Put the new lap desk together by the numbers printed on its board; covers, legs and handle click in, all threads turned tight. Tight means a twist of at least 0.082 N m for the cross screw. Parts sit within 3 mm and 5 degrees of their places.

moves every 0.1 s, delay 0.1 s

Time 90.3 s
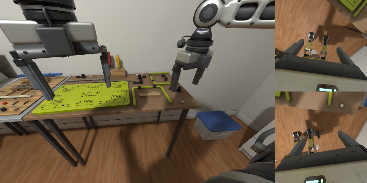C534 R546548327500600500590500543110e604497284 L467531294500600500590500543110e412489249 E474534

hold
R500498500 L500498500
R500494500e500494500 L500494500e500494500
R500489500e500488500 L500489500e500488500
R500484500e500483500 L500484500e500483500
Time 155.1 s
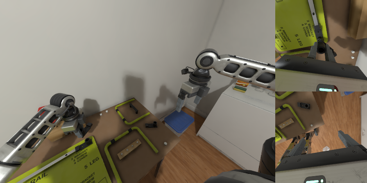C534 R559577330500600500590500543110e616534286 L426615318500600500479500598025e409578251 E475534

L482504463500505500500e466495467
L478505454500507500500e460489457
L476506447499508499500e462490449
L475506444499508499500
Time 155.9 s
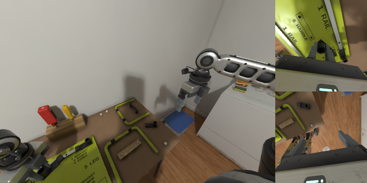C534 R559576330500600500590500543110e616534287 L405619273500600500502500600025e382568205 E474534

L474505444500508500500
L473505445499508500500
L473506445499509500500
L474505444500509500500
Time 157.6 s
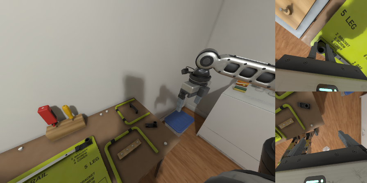C534 R559576330500600500590500543110e616534287 L373632204499600499540501592025e386514171 E474534

hold
L500500501
L500500501
L500500501
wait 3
L499501499
L499502498501499499500
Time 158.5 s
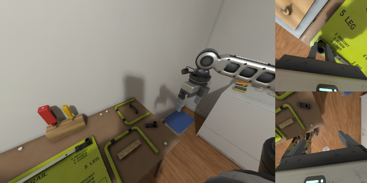C534 R559576330500600500590500543110e616534287 L373632205499600499540501592025e386514171 E474534

L500504499
L500505500
L500505501
L501505501
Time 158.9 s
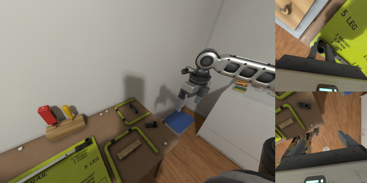C534 R559576330500600500590500543110e616534287 L373633205500600500539500592025e386515171 E474534

L501506500
L500506500500501501500
hold
hold
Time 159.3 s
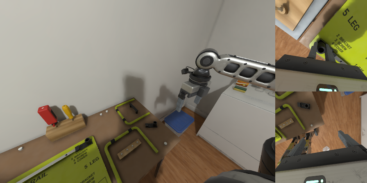C534 R559576330500600500590500543110e616534287 L373636205500600500540500592025e385517172 E475534

hold
R494510504500506500460 L500502500500500499521
R487521509500514500460 L500499500
R479533515500522500460 L500485499
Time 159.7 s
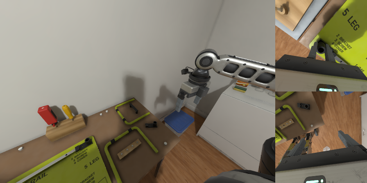C534 R558578330500600500592500540105e615534288 L373635205500600500540500592032e385518172 E475534

R473541519500527500474 L500468501
R471547521500530500500 L503459507
R470550522500532500500 L506458514
R468550523500533500500 L508457522
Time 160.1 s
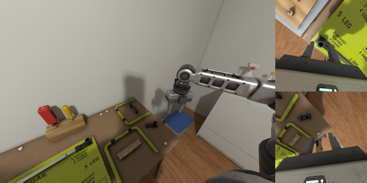C534 R546598339500600500600500496048e605545302 L374622207500600500540500592046e391505170 E474534

R469550523501533500500 L509456529
R472548520501532500500 L510456532
R476544517501529501500e473522514 L511456532
R484535512501522501500e481514509 L512456532
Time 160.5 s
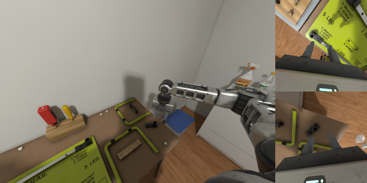C534 R534617347501600499589499455048e594555309 L377605217500600500540500592046e395499169 E474534

R493525506501515500500e490510503 L511457532
R498513502500508500500 L510460530
L509465526501500500500
L506475520
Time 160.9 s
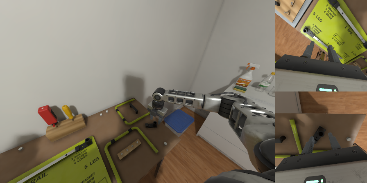C534 R530629350500600499575499434048e589560311 L383584232500600500540500592046e396496170 E474534

L504483514e499497506
L502491507
hold
hold
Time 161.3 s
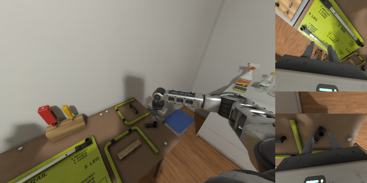C534 R530629350500600500575500434048e589560311 L385577237500600500540500592046e396495171 E475534

hold
hold
hold
R501512500
R502523501501500500500
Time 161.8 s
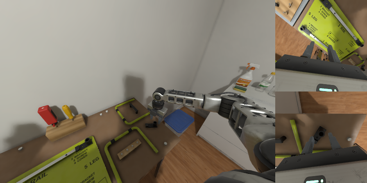C534 R530629351500600500575500434048e589561311 L384577237500600500540500592046e396495171 E474534

R502527500
R501522500
R500513500
hold
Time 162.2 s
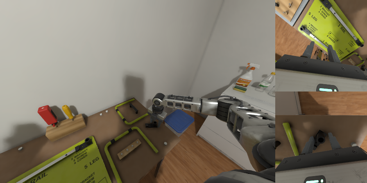C534 R530638351500600500575500434048e587564311 L384577237500600500540500592046e396495171 E474534

hold
R500500500500500500460
R500500500500500500460
R500500500500500500469
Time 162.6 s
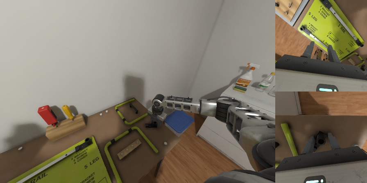C534 R530640351500600500575500434030e587564311 L384577237500600500540500592046e396495171 E474534

hold
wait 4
R500489500
R498479498
R488476487500497500500 L500500500
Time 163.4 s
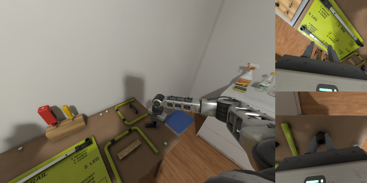C534 R530638351500600500575500434026e587564310 L384577237500600500540500592046e396495171 E475534

R477478475500493500500
R468486464500491500500
R462494458499490500500e485506507
R460498455499490500500
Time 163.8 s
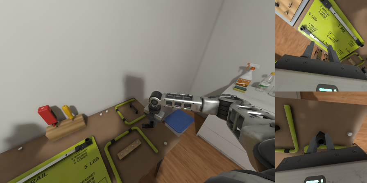C534 R521629341500600501581501441026e587563311 L384577237500600500540500592046e396495171 E475534

R459498456500490500500
R460499455500490500500
R459499455500490500500
R459499455499490500500
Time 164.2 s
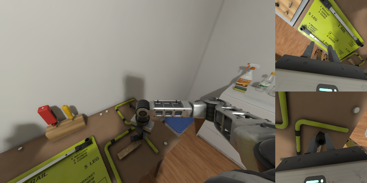C534 R504628321500600501589500454026e576568315 L384577237500600500540500592046e396495171 E474534

R460498455499489500500e457513503
R460499455500489501500e454511501
R459499456500490501500
R459499456500490500500
